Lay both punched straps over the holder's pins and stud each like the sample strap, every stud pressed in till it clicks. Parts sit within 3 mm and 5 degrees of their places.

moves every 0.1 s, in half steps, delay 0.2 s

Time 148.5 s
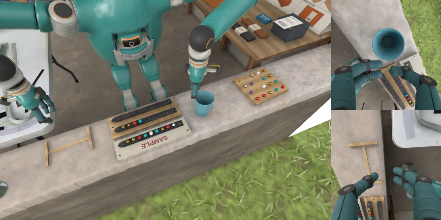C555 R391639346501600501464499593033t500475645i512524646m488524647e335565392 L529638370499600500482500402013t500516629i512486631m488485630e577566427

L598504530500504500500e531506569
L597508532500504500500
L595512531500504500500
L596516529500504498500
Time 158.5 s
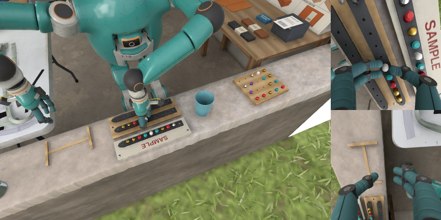C555 R391639346501600501464499593033t500475645i512524646m488524647e335566392 L477661353500600500495500400013t500516630i512485630m488485631e536579393

L500492500
L502484500
L507472504
L515464506
L532462514500502500500
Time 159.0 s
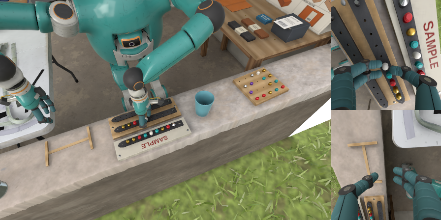C555 R391639346501600501464499593033t500475645i512524646m488524647e335566392 L477660353500600500495500400013t500516630i512485630m488485630e536578393

L550462522
L567460530
L580462536502502500500
L586464537e577472556
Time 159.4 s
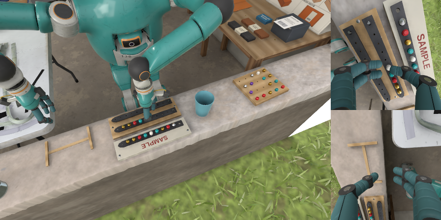C555 R391639346501600501464499593033t500475645i512524646m488524647e335566392 L484651356500600500494500400013t500516630i512485630m488486630e544572397

L590468538502502500500e572470560
L589472540502504500500
L589476540502504500500
L593480541500504500500
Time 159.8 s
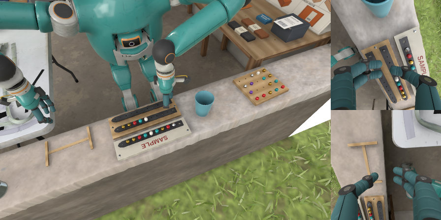C555 R391639346501600501464499593033t500475645i512524646m488524647e335565392 L503643364500600500493500400013t500516630i512485630m488486630e561566409

L593482541500504500500
L593488541502506499500
L593494539502506499500
L593500539500506500500e540500582
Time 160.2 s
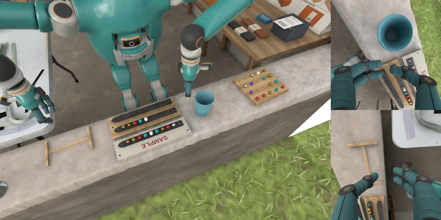C555 R391639346501600501464499593033t500475645i512524646m488524647e335565392 L524638373499600499489499401013t500516630i512485630m488486630e576565426

L593506541500508500500
L593510539500510500500
L596516537502510499500
L594518535502510499500
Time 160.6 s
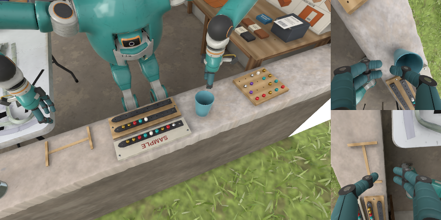C555 R391639346501600501464499593033t500475645i512524646m488524647e335565392 L544638382499600500484499401013t500516630i512485630m488486630e585565444

L595518533500508500500
L595514533500506500500
L597512534500504498500
L595512533500504498500
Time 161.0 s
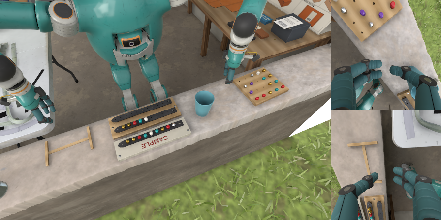C555 R391639346501600501464499593033t500475645i512524646m488524647e335565392 L566642390499600500477500403013t500516630i512485630m488486630e590569460

L595514533
L591518534500502500500
L589520534
L579520531
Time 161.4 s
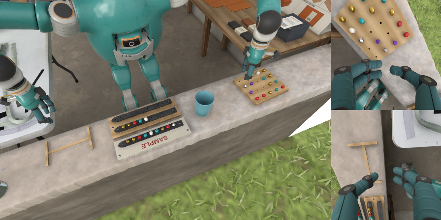C555 R391639346501600501464499593033t500475645i512524646m488524647e335565392 L587645397500600500474500403013t500516630i512485630m488486630e591571470

L568520527500502498500
L556522522
L547524518498502500500
L534524514
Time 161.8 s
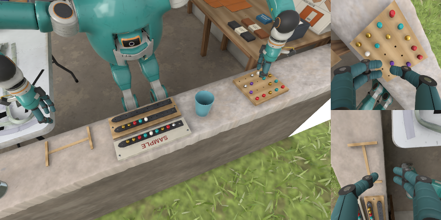C555 R391639346501600501464499593033t500475645i512524646m488524647e335565392 L605649404500600501473500404013t500516630i512485630m488486630e591572475

L519524509
L507520504
L502512500e499496494
L502506500
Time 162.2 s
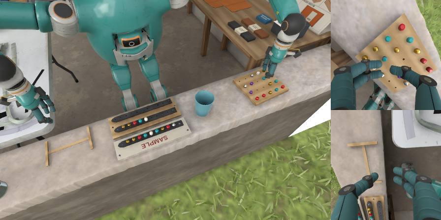C555 R391639346501600501464499593033t500475645i512524646m488524647e335565392 L613655407499600500472500404013t500516630i512485630m488486630e591574475

hold
hold
hold
hold
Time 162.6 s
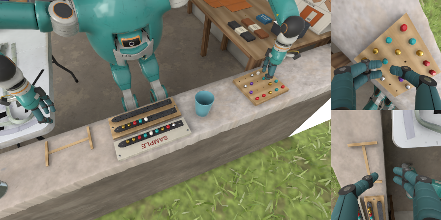C555 R391639346501600501464499593033t500475645i512524646m488524647e335565392 L613657407500600500472500404013t500516630i512485630m488486630e591573474

L500508500
L500516500
L500522500
L500526500
L500522500
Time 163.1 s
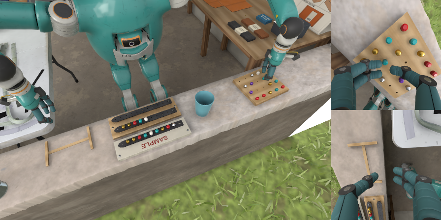C555 R391639346501600501464499593033t500475645i512524646m488524647e335565392 L613658407500600500472500404013t500516630i512485630m488486630e591573474

L500514500t500496500i500504501m500504500
L500508500t500495500m500505500
L500504500t500495500i500505500m500505500
L500502500t500496500i500505500m500505500
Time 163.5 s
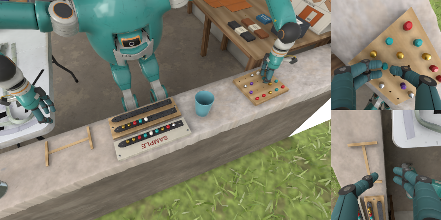C555 R391639346501600501464499593033t500475645i512524646m488524647e335565392 L613663407500600500472500404012t500515630i512485630m488486631e592574473

Lt500496500i500505500m500505500
Lt500501500i500505500m500505500
Lt500500499i500501499m500501499
Lt500498498i500502498m500501498
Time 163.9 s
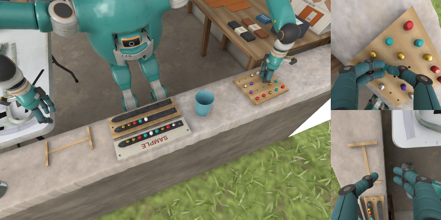C555 R391639346501600501464499593033t500475645i512524646m488524647e335565392 L613663407500600500472500404002t500510630i512491631m488491631e592575472

L500500500
L500492500m500502499
L498482500
L492470498
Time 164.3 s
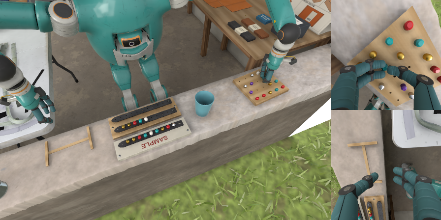C555 R391639346501600501464499593033t500475645i512524646m488524647e335565392 L613663407500600500472500404001t500511629i512491631m488492630e592575472

L483460492
L463454485
L442454478502498500500
L423458471
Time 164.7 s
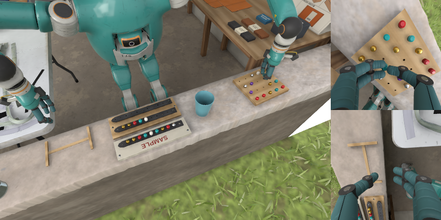C555 R391639346501600501464499593033t500475645i512524646m488524647e335565392 L610656406500600500472500404001t500511629i512491631m488492631e591573474

L412464464500498500500
L408470463500496500500
L404472465e497486468
L402474464500496502500
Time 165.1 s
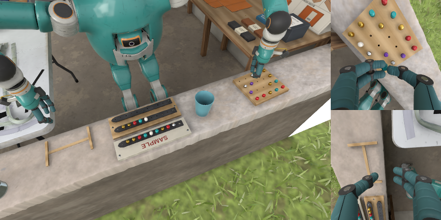C555 R391639346500600501464499593033t500475645i512524646m488524647e335565392 L593647399500600500474500404001t500511629i512491631m488492631e591572473

L402476462500494502500
L402482464502494500500
L402484464500494500500
L402486464500492500500e485486433
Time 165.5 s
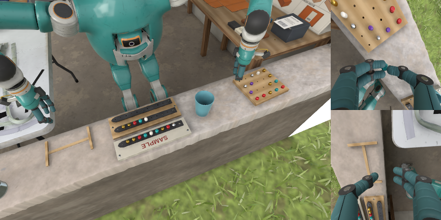C555 R391639346500600501464499593033t500475645i512524646m488524647e335566392 L571641391500600500477500403001t500511629i512491631m488492631e590569464

L402488462500492500500e480484427
L402492462500492502500e474486422
L400494462500490502500e468486420
L403496460500492500500
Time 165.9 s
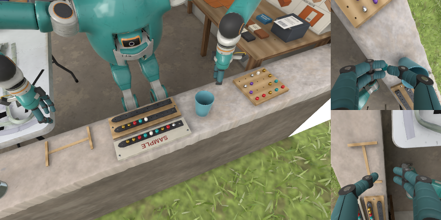C555 R391639346500600501464499593033t500475645i512524646m488524647e335565392 L549638383501600500483500401001t500511629i512491631m488492631e587566449

L405502459500492500500
L403506458500492502500
L403512460500494502500
L405518459500496500500e437502421
